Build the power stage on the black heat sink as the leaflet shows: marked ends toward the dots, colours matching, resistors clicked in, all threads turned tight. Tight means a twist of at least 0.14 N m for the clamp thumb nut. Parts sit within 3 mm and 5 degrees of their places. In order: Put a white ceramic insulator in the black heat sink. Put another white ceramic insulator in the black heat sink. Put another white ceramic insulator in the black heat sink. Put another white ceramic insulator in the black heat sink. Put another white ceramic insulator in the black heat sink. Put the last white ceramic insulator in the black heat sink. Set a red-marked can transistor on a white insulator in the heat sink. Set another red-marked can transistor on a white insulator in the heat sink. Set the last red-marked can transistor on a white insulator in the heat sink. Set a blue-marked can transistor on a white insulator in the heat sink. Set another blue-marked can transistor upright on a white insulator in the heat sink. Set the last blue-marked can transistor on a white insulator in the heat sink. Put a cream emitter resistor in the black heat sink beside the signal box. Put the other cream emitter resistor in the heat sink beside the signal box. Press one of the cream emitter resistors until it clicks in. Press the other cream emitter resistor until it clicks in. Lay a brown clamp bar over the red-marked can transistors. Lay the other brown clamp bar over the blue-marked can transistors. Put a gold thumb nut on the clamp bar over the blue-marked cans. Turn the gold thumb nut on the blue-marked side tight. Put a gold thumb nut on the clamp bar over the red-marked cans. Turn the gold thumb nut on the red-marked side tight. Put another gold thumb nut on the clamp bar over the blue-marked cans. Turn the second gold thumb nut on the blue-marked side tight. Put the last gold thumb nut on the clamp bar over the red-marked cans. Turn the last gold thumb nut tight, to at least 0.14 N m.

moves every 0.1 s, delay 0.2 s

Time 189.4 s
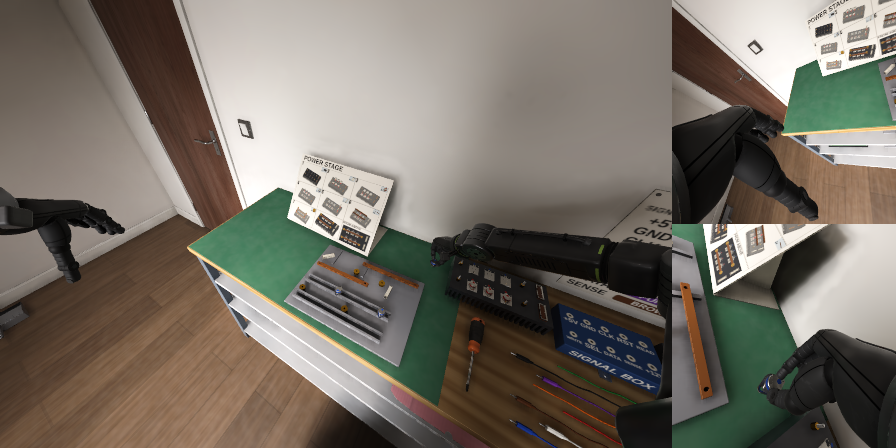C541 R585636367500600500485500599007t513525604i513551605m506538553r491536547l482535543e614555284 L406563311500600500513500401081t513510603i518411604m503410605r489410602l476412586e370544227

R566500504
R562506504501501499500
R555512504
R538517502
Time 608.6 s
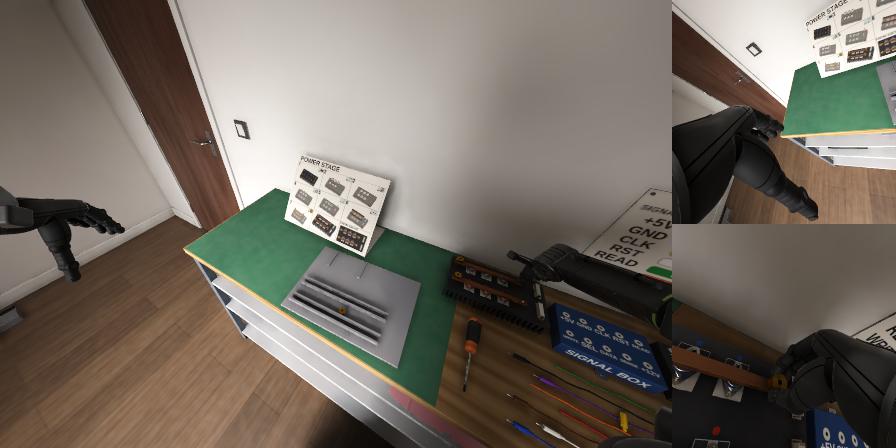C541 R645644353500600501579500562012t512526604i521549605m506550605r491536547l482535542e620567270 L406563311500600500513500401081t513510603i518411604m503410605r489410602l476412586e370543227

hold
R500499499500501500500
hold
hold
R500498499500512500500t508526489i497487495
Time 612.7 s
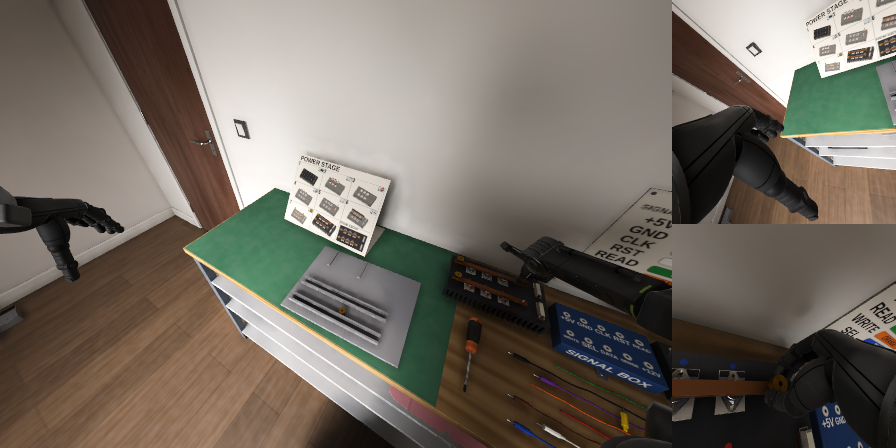C540 R645644354500600500581500559021t514521604i519554605m506556605r491536547l482535543e620567271 L406563311500600500513500401081t513510603i518411604m503410605r489410602l476412586e370543227

Rt499501500r500499506l500499502
Rm499500500r500499504l500500501
Rr500499504l500500501
Rr500500502
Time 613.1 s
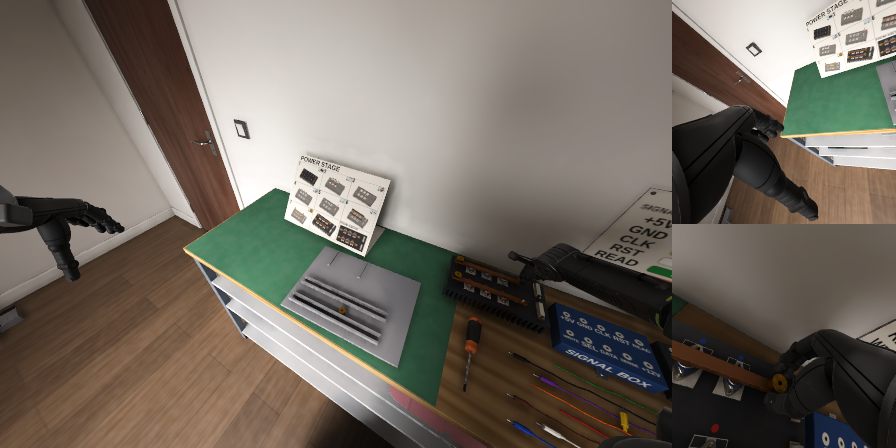C541 R645644354500600501571500570026t513520604i520557605m506559605r492534553l482533547e621566269 L406563311500600499513499401081t513510603i518411604m503410605r489410602l476412586e370543227

R500500498
R500500498l500500501
R500500498499500500500l500500501
Rl500500501
Rl501500501
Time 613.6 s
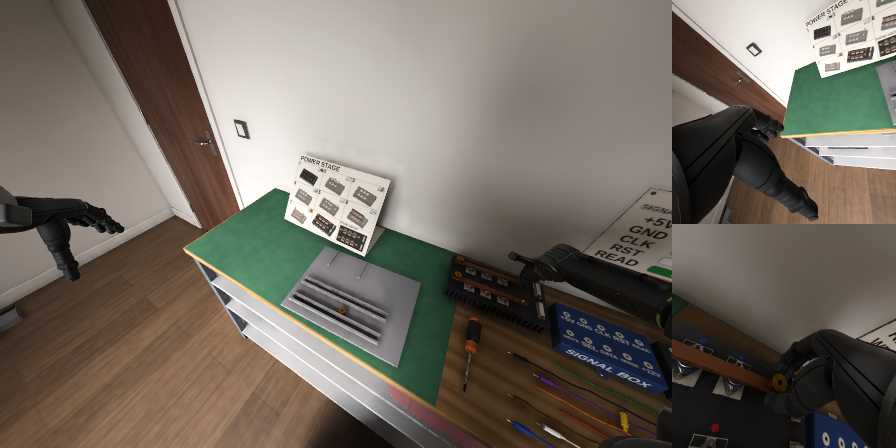C541 R645644354500600501571500570025t513520604i520558605m505558605r492534555l482533548e621566269 L406563311500600500513500401081t513510603i518411604m503410605r489410602l476412586e370543227

hold
hold
Rt499504500i500495500m500495500l500500501
hold
Rt500504500i500495500m500495500
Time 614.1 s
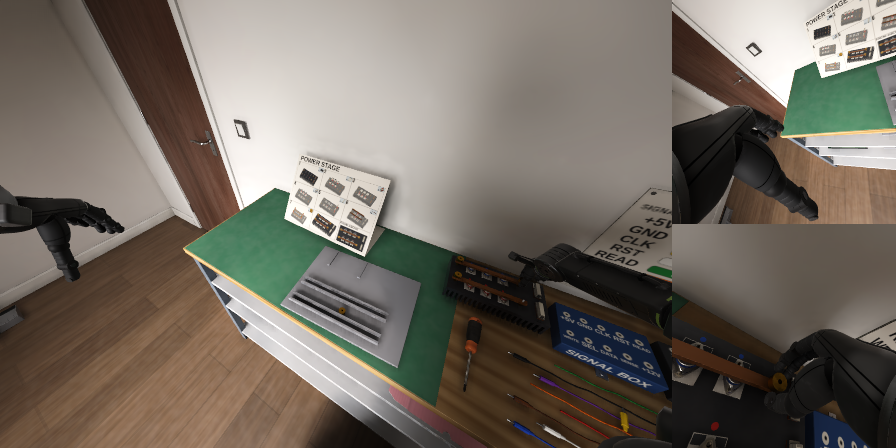C541 R645644353500600500571500570024t513521604i520557605m505558605r492534555l482533549e621566269 L406563311500600500513500401081t513510603i518411604m503410605r489410602l476412586e370543227

Rt500504500i500495500m500495500
Rt500504500i500499500m500495500
Rt500499500m500495500
Rt501505499i499495499m500498499
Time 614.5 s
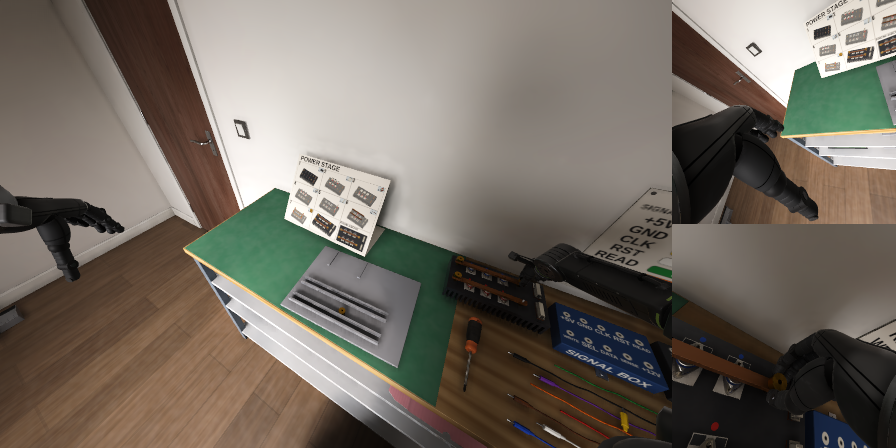C541 R645644353500600500571500570015t512525605i520553606m505551606r492534555l482533550e621566269 L406563311500600500513500401081t513510603i518411604m503410605r489410602l476412586e370543227

Rt501514495i499490497m500494496r500500498l500500498
Rt502519493i498489496m500492495
Rt502518494r500500497l501500498
R500498499500505500500i498489496l501501498
R500498499500513500500r500500498
R499498499500521500500r500500498l500500498
R499498499501525500500r500500498l500500498
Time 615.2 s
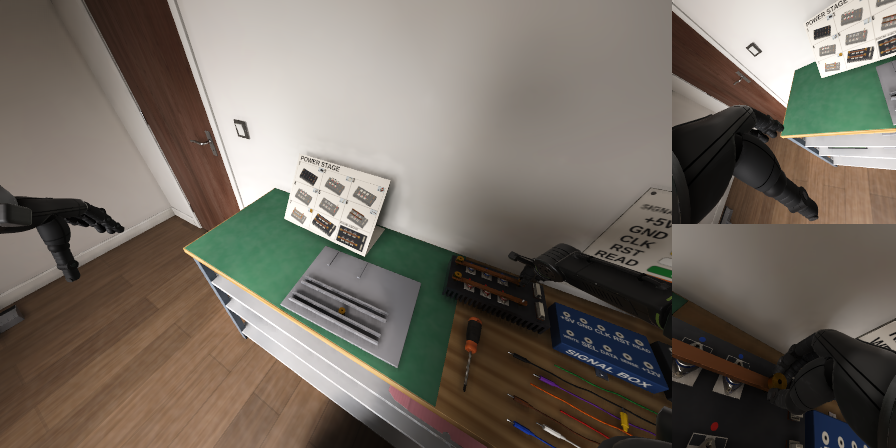C541 R645644353500600500573500568013t512526604i520552605m505550605r492534552l482534547e621567270 L406563311500600500513500401081t513510603i518411604m503410605r489410602l476412586e370543227

R499498499501522499500
Rt505517494i498491497m499491497r500500498l500500498
R500498499500506500500t507519494i498490497m499490496r500500498
Rt508521492i498489496m499489495l500501498
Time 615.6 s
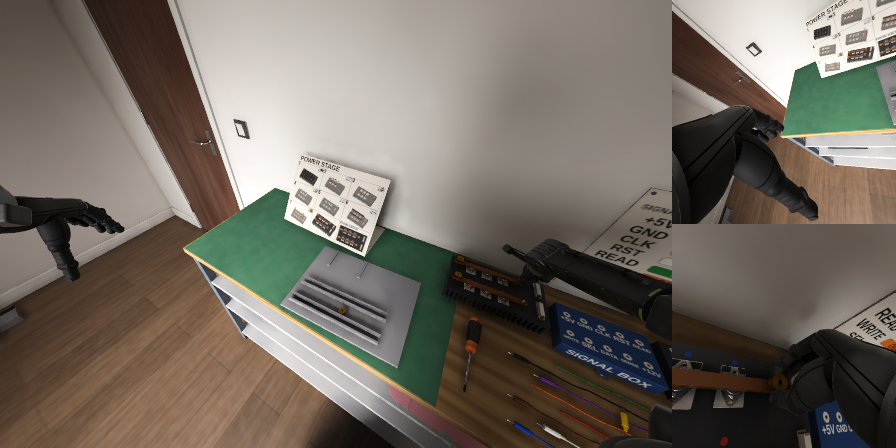C541 R645644353500600500588500547012t509526604i520550605m506551605r492534550l482534545e619569272 L406563311500600500513499401081t513510603i518411604m503410605r489410602l476412586e370543227

Rt509524491i498488496m499488494r500501498
Rt509525490i497488495
Rt510525490
Ri497488495r500501499
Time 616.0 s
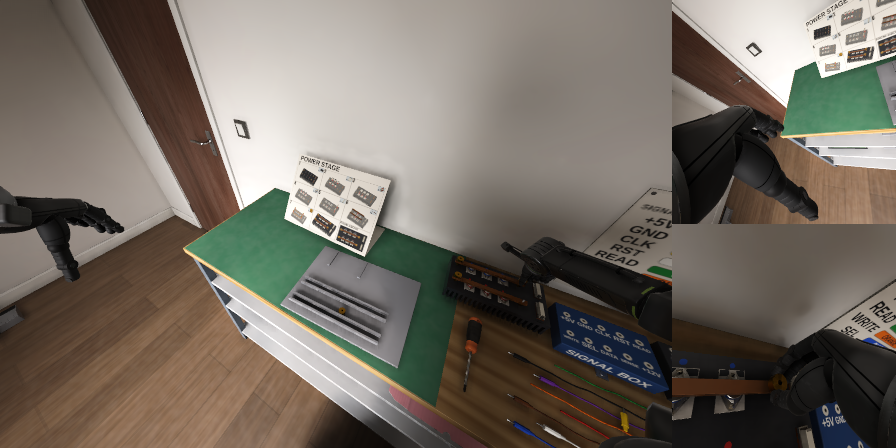C541 R645644353500600500589500545012t509526604i521550605m504550605r492534548l482535543e619569273 L406563311500600500513500401081t513510603i518411604m503410605r489410602l476412586e370543227

R499499499500504500500e498498505
R499499499500511500500
R499499499500517500500i497486494m501492496r499501500
R499499500500521500500
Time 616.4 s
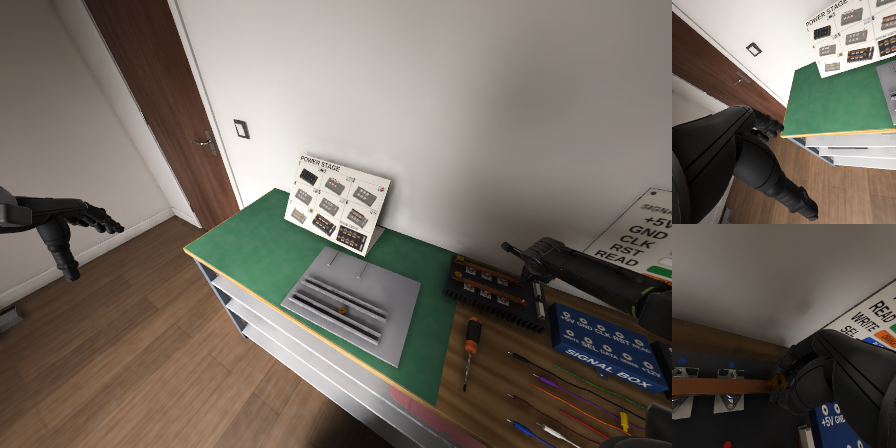C540 R645644353500600500590500543010t510527604i520551605m503548604r492535547l482535543e618568274 L406563311500600500513500401081t513510603i518411604m503410605r489410602l476412586e370543227

R499498500500519500500
Rt512524489
hold
hold
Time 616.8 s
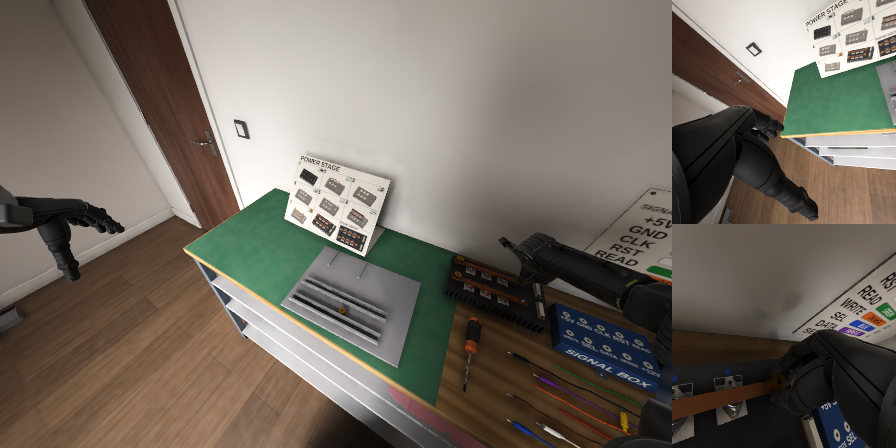C541 R645644353500600500597500523010t508527604i520551605m504549604r491536547l482535543e616570278 L406563311500600500513500401081t513510603i518411604m503410605r489410602l476412586e370543227

hold
Rt511519493i498489496m500493497
Rt504506499i499496499m500498499
R499499500500501500500t500499500i500501500m500501500
Rt500499500i500501500m500501500
R499499499t501499500i500502500m500501500
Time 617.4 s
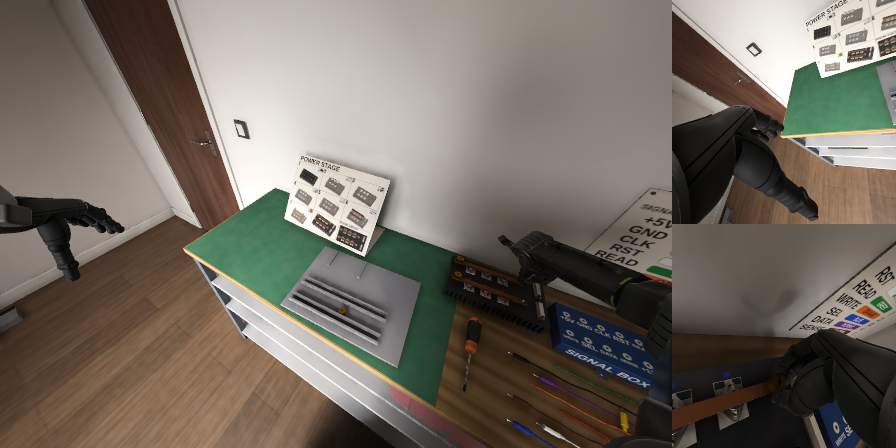C541 R645644353500600500598500520013t507526604i520551606m505550605r491536547l482535543e616570278 L406563311500600500513500401081t513510603i518411604m503410605r489410602l476412586e370543227

Rt501498500i500502500m500502500
Rt502495500i499506500m500506500r500499501l500500501
Rt504491500i500510499m500511500l501498502
R500499499t504494501i500507500m501510500r500498505l500498505
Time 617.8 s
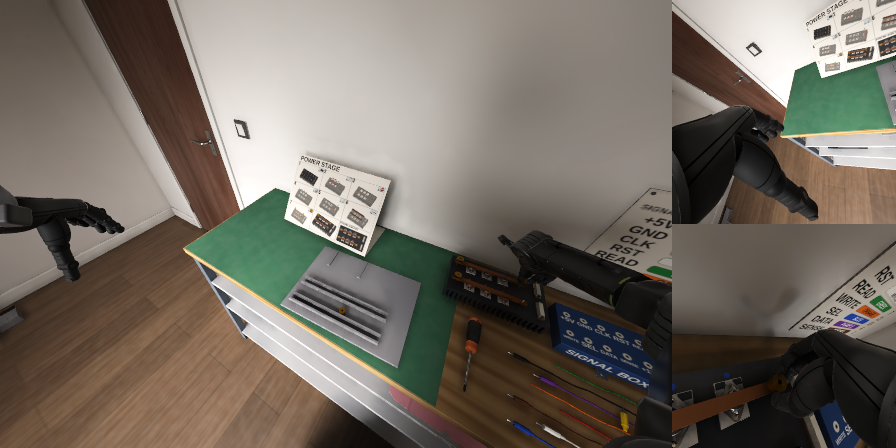C541 R645644353500600500598500520019t507523604i520555606m504553605r491536547l482535543e616570278 L406563311500600500513500401081t513510603i518411604m503410605r489410602l476412586e370543227

Rt504497501m501505500r500499503l500499503
Rr500498503l500500502
Rr500500504l501500501
R500498499
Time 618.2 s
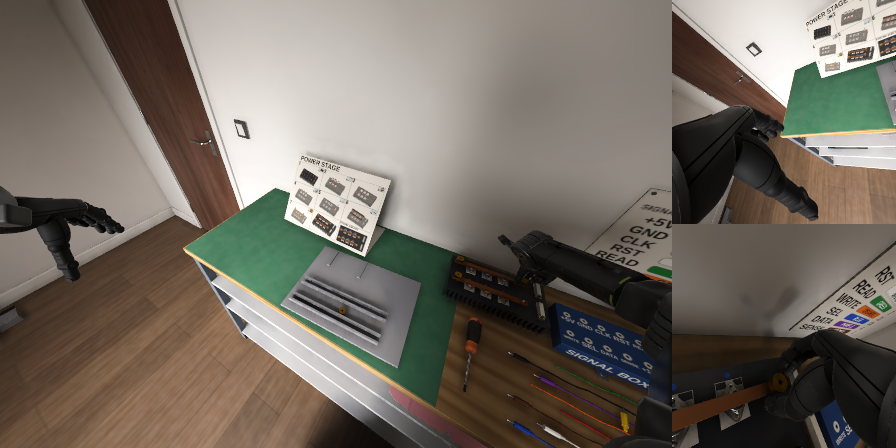C541 R645644353500600500598500520033t512517605i520562606m505562605r491534551l482533547e616570278 L406563311500600500513500401081t513510603i518411604m503410605r489410602l476412586e370543227

R500494499l500500501
R499490499r500500502l500500501
R494486498500497500500l500500501
R486485497500494500500l500500501
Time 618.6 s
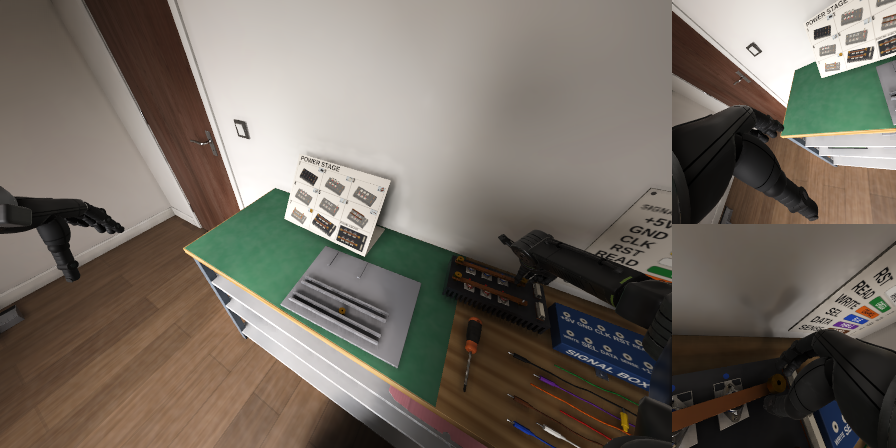C541 R645642353500600500598500520032t512517605i520562606m505562605r491534555l482533548e616570278 L406563311500600500513500401081t513510603i518411604m503410605r489410602l476412586e370543227

R474488496500488500500l500500501
R465492495500483500500
R457496494500479500500l501500501
R453498493500478500500
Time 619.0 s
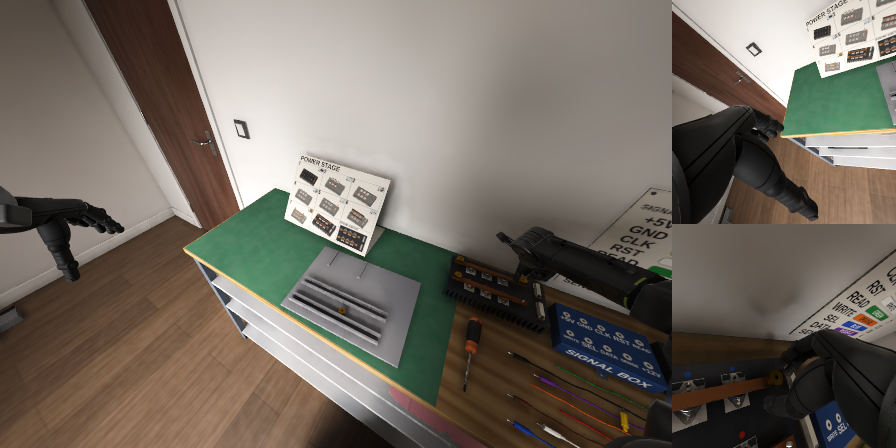C541 R638638353500600500595500531032t512517605i520562606m505562605r491534556l482533549e619567274 L406563311500600500513500401081t513510603i518411604m503410605r489410602l476412586e370543227

R451499492500477500500
R450500492500476500500
R450500493500476501500
R450500493500476501500
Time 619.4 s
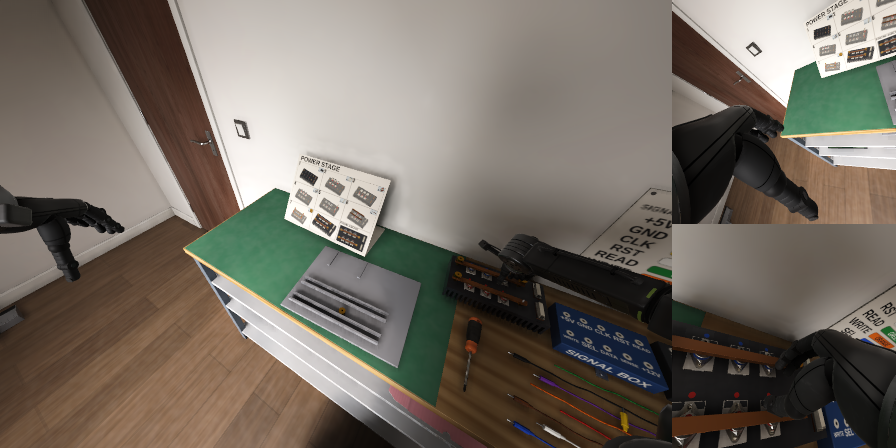C541 R622638351501600500584499555032t512517605i520562606m505562605r491534556l482533550e621565269 L406563311500600500513499401081t513510603i518411604m503410605r489410602l476412586e370543227

R450500493500476501500
R450499493500476500500
R450499493500476501500
R450500493500477501500e498498505
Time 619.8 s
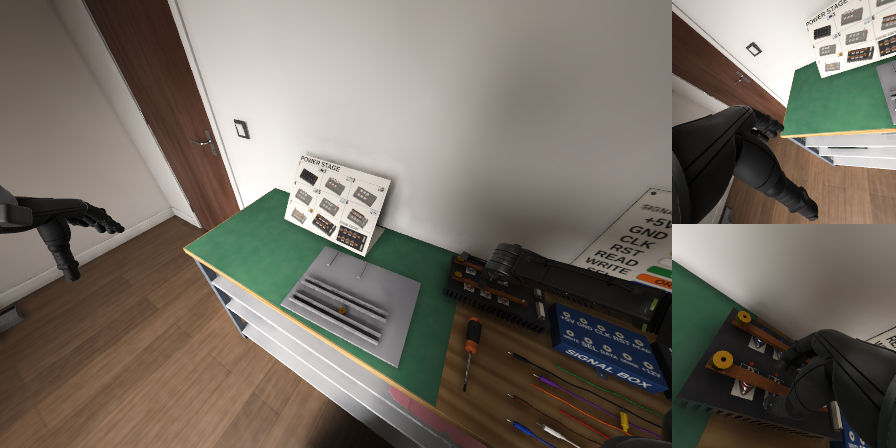C541 R605638349501600500565499576032t512517605i520562606m505562605r491534556l482533550e622565268 L406563311500600500513500401081t513510603i518411604m503410605r489410602l476412586e370543227

R451500493500477501500e497500506
R451499493500477500500
R451499493499476500500
R450499493500476500500
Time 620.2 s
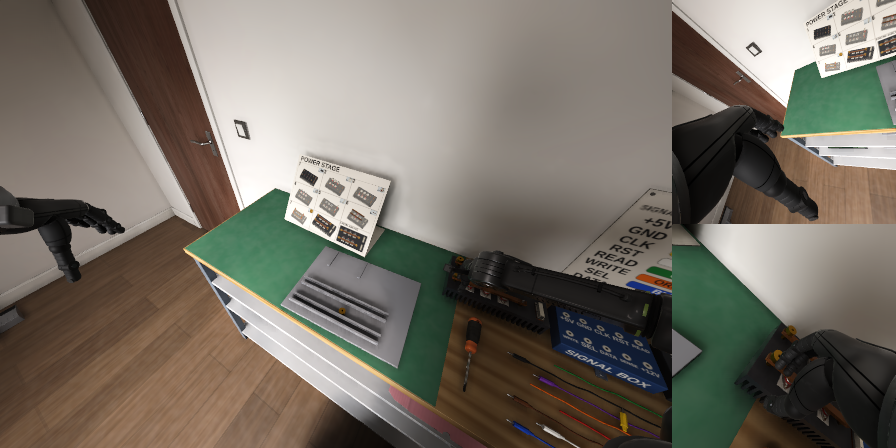C541 R588639347500600500542499591032t512517605i520562606m505562605r491534556l482533550e621565269 L406564311500600499513499401081t513510603i518411604m503410605r489410602l476412586e370543227

R450500493500476501500
R451500493500476501500
R451500493500476501500
R451499492500477500500
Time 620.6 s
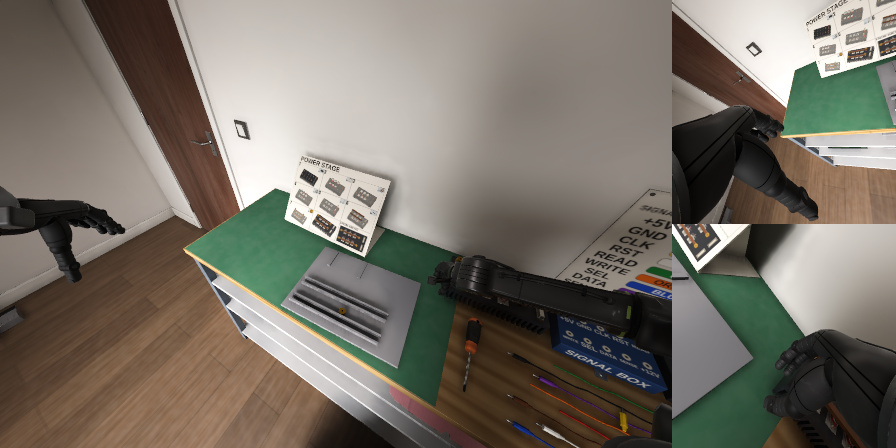C541 R571639345500600500515500599032t512517605i520562606m505562605r491534556l482533550e620568272 L406564311500600500513500401081t513510603i518411604m503410605r489410602l476412586e370543227

R451499492500477500500
R451499493500477500500
R451500493500476500500e487506520
R451500493500476501500
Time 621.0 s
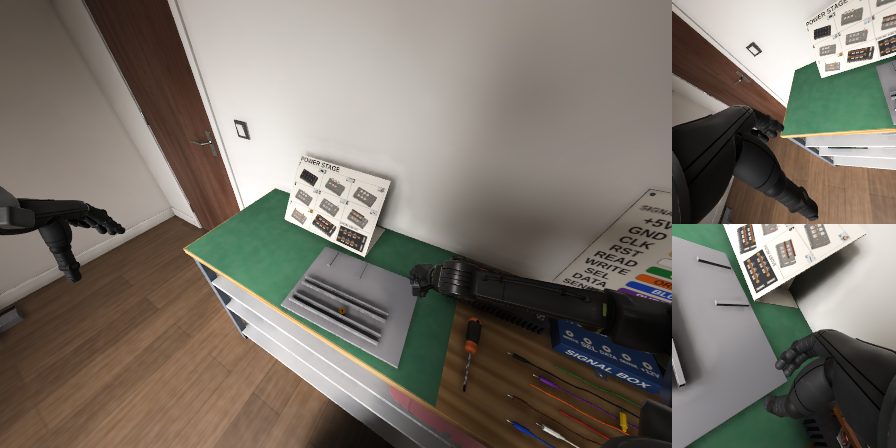C541 R555639343500600500488500599032t512517605i520562606m505562605r491534556l482533550e616571277 L406564311500600500513500401081t513510603i518411604m503410605r489410602l476412586e371543227

R451499493500476501500
R451499493500477500500
R451499493500477500500
R451499493500476500500
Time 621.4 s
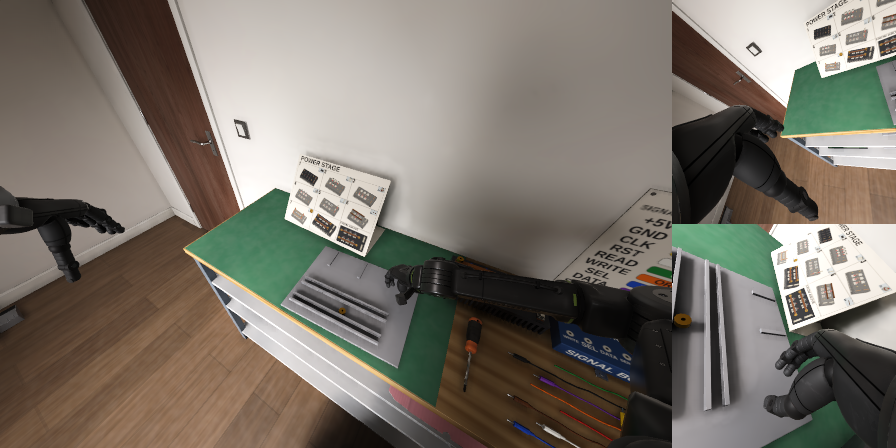C541 R538639341500600500461500592032t512517605i520562606m505562605r491534556l482533550e611573284 L406563311500600500513500401081t513510603i518411604m503410605r489410602l476412586e371543227

R451499493500476501500
R451499493500476501500
R451500493500477501500
R453504493500477500500e470502525
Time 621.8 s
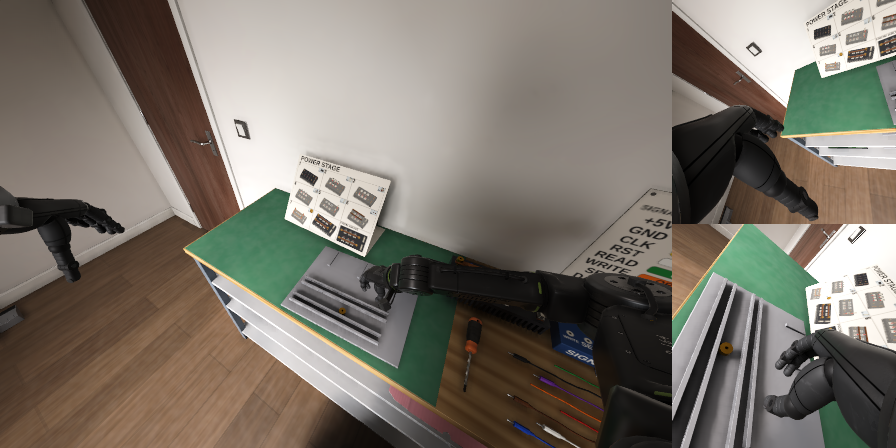C541 R521638339500600500437500577032t512517605i520562606m505562605r491534556l482533550e604576292 L406563311500600500513500401081t513510603i518411604m503410605r489410602l476412586e371543227

R458516494500480500500
R466528495500484500500
R479531496500490500500
R490527497
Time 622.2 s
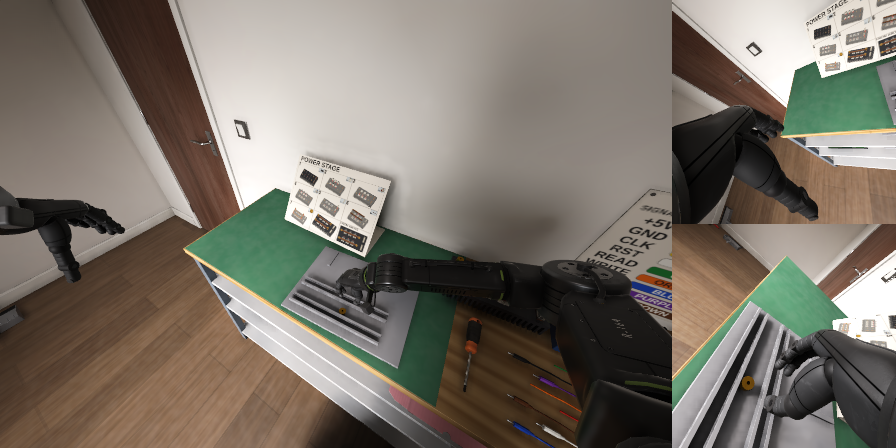C541 R506643337500600500420500560032t512517605i520562606m505562605r491534556l482533550e593578300 L406564311500600500513500401081t513510603i518411604m503410605r489410602l476412586e371543227

R498519498501498501500
R501512499
R501507499
R501503499500500500500
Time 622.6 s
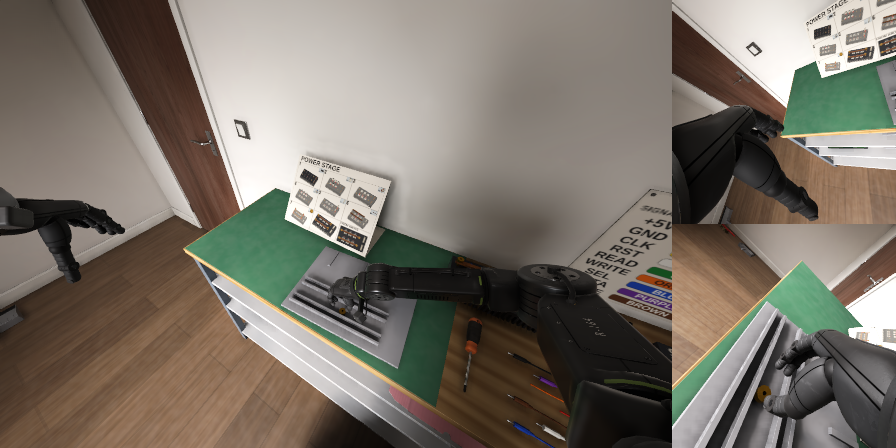C541 R504651336500600500417500556032t512517605i520562606m505562605r491534556l482533550e590582300 L406564311500600500513500401081t513510603i518411604m503410605r489410602l476412586e371543226

hold
hold
hold
hold
hold
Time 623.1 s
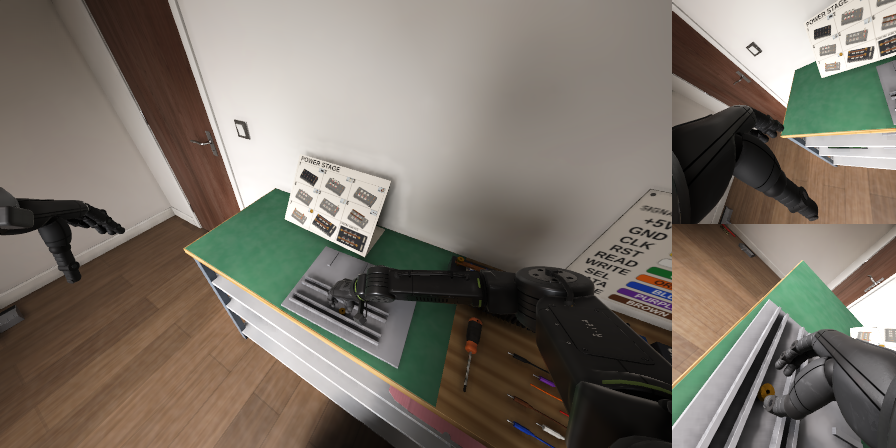C541 R504652336500600500417500556032t512517605i520562606m505562605r491534556l482533550e590583300 L406564311500600500513500401081t513510603i518411604m503410605r489410602l476412586e371543227

hold
R502500499
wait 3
R503505500500502500500
R504510501500504500500
R504514501500504500500
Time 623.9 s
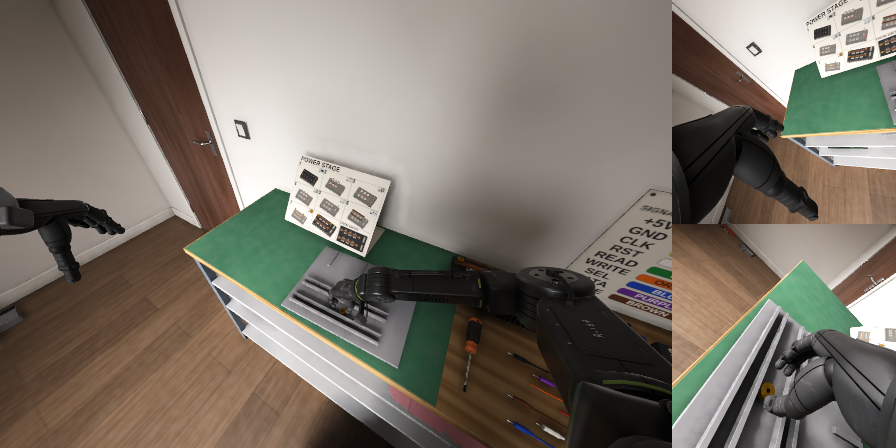C541 R504653336500600500418500557032t512517605i520562606m505562605r491534556l482533550e590583300 L406564311500600500513500401081t513510603i518411604m503410605r489410602l476412586e371543227

R502514500
R501512499
R501509499
hold
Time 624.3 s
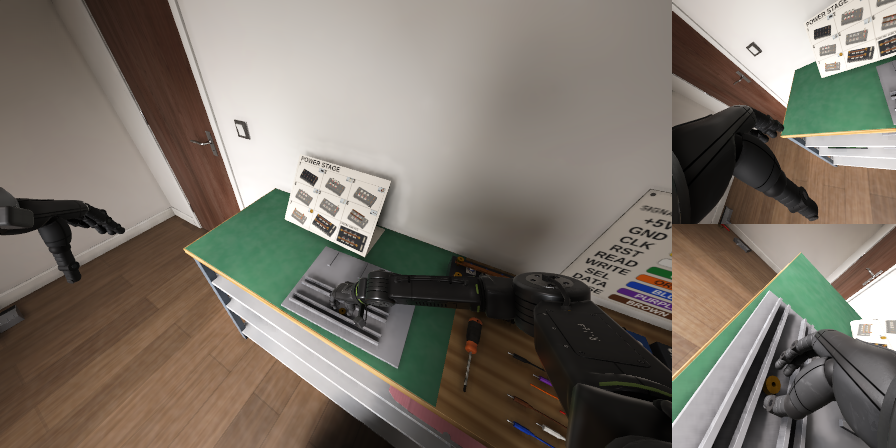C541 R505657337500600500420500559032t512517605i520562606m505562605r491534556l482533550e589586299 L406564311500600500513500401081t513510603i518411604m503410605r489410602l476412586e371543227

hold
R501500499
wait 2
Rt500506500i500494500m500496501
hold
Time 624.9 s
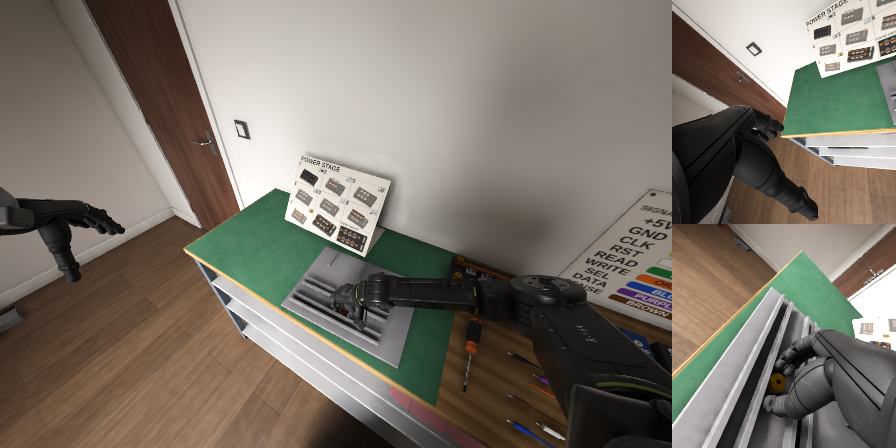C541 R505659337500600500420500559032t512517605i520562606m505562605r491534556l482533550e589587298 L406564311500600500513500401081t513510603i518411604m503410605r489410602l476412586e371543227

Ri500493500m500495500
Rt500505500i500493500m500494500
Rt500504500i500494500m500494500
Rt500504500i500493500m500495500
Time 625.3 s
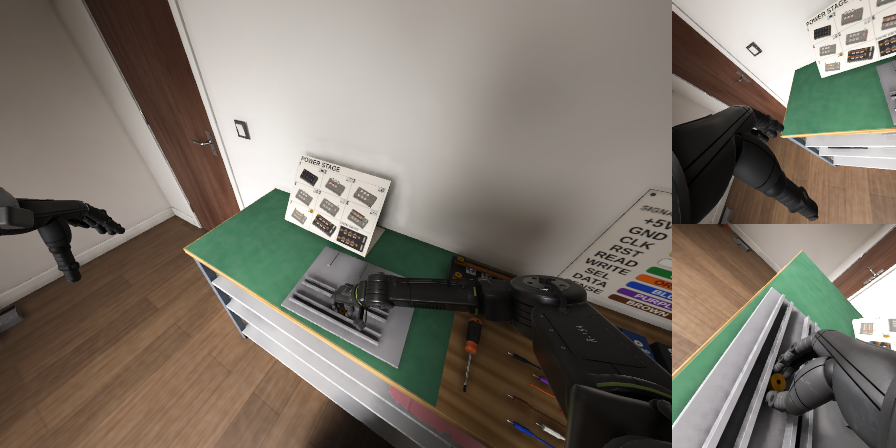C541 R505659337500600500420500559020t512523605i520554606m505556605r491534556l482533550e589587298 L406564311500600500513500401081t513510603i518411604m503410605r489410602l476412586e371543227

Rt500500499i500498499m500494499
Rm500494499
Rt501507498i499495498m500498499
Rt501514497i499493499m500498499r500500498l500500499
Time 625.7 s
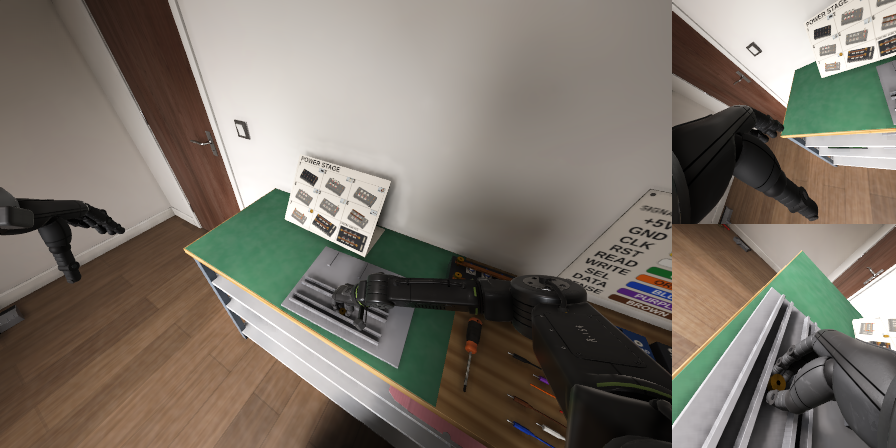C541 R505659337500600500420500559016t512522605i521551606m506551605r491534556l482533550e589587298 L406564311500600500513500401081t513510603i518411604m503410605r489410602l476412586e371543227

Rt501516496i499492498m500498498l500500498
Rt501514497i498492498m499496498r500500497
Rt502512497i498491497m499495498l501500498
Rr500500498l501500498
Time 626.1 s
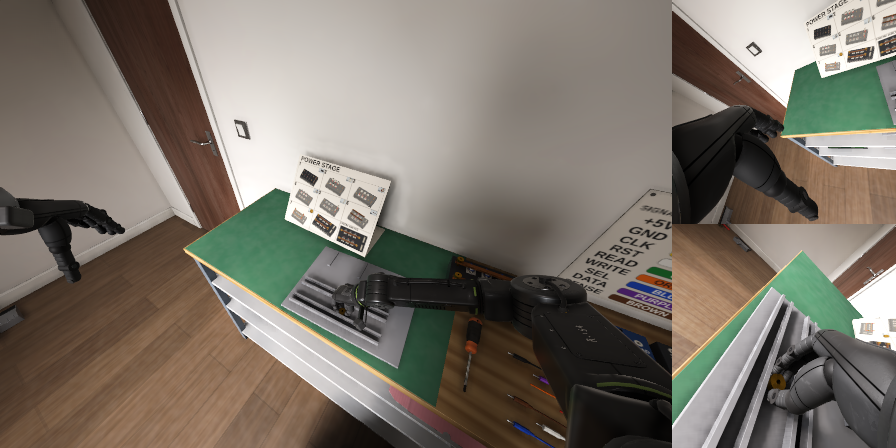C541 R505659337500600500420500559013t511525604i521551606m506551605r491534554l482533548e589587298 L406564311500600500513500401081t513510603i518411604m503410605r489410602l476412586e371543227

Rt503512497r500500498
hold
Rm500496498r500500498l500500498
hold
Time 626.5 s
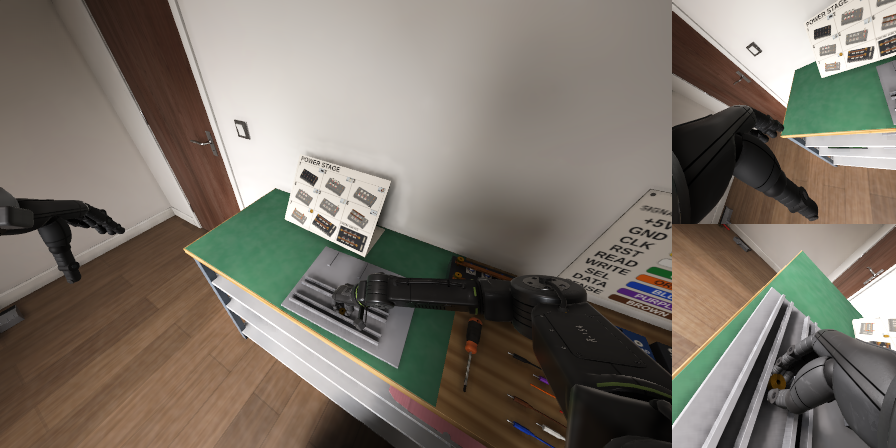C541 R505659337500600500420500559013t512525605i521551606m505551605r492533552l483533546e589587298 L406564311500600500513500401081t513510603i518411604m503410605r489410602l476412586e371543227

R501499499
R501495499r500501498l500501498
R501490499
R501482499
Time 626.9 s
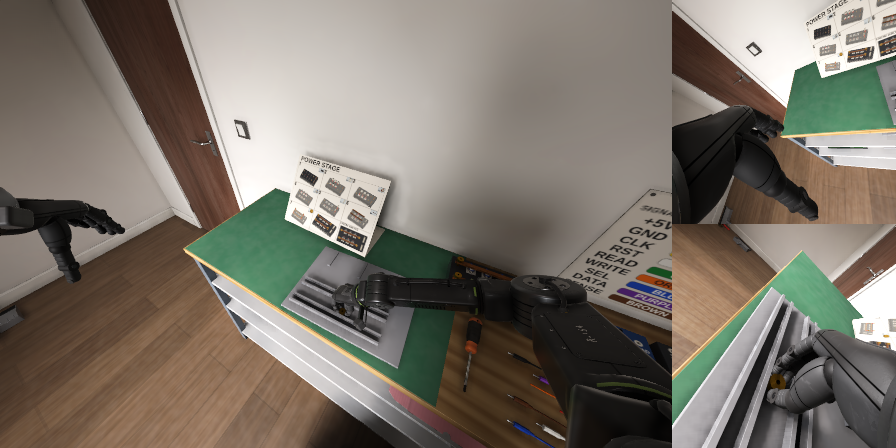C541 R505658337500600500420500559013t512525605i521551606m505551605r492533550l482533544e589586298 L406564311500600500513500401081t513510603i518411604m503410605r489410602l476412586e371543227

R500475499e505486504
R500465499r500501499l500501499e507481505
R501459499e508479505
R501459499e508480504
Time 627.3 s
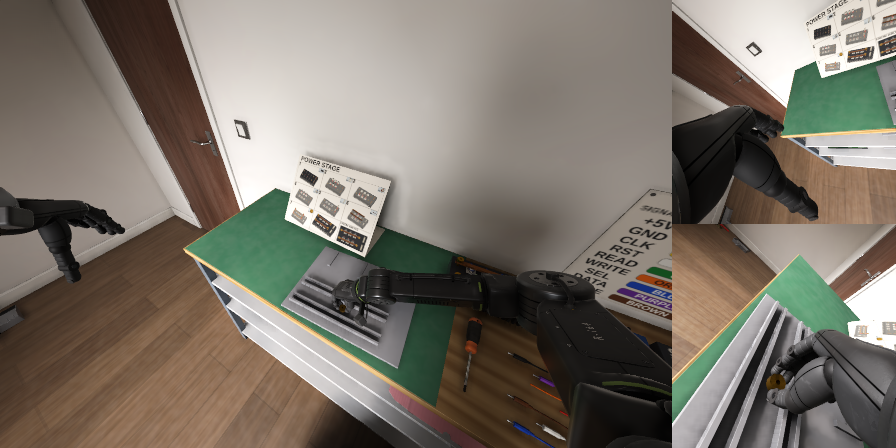C541 R505651337500600500420500560013t512525605i521551606m505551605r492534548l482534543e591583299 L406564311500600500513500401081t513510603i518411604m503410605r489410602l476412586e371543226

R501466499t502514496r500501499e505483504
R501478499t502515496i498490497
Rt502513496i498491497m500497499
hold
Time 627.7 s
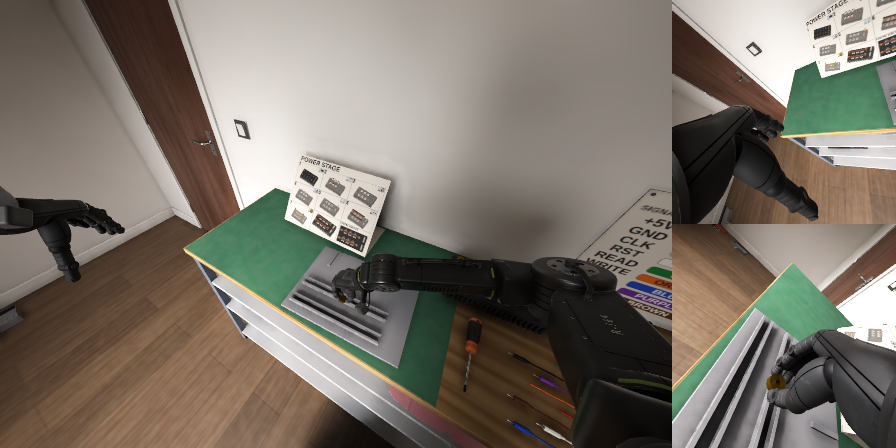C541 R505639337500600500420500560013t512525605i521551606m505551605r492536547l482535542e593576300 L406563311500600500513500401081t513510603i518411604m503410605r489410602l476412586e371543227

hold
hold
B499499500
B494493501
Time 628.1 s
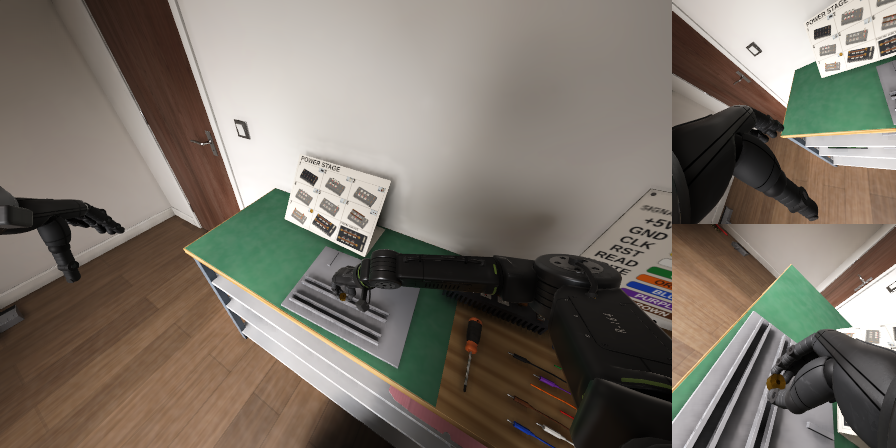C541 R505638337500600500420500559013t512525605i521551606m505551605r492536547l482535542e593576301 L406563311500600500513500401081t513510603i518411604m503410605r489410602l476412586e371543227

B486483501
B476471502
B469462503
B465458503
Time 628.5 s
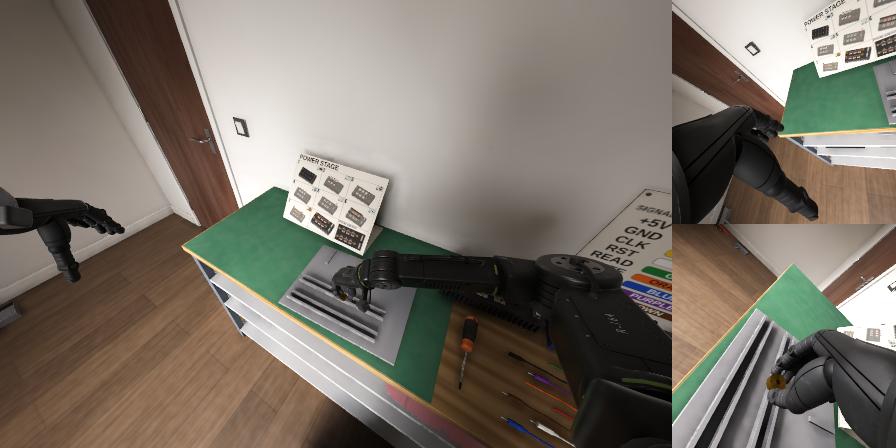C541 R507638336501600500420501559013t512525605i521551606m505551605r492536547l482535542e597576298 L407564310501600499513499401081t513510603i518411604m503410605r489410602l476412586e374543225

B466459503
B470463503
B477472502
B486484501
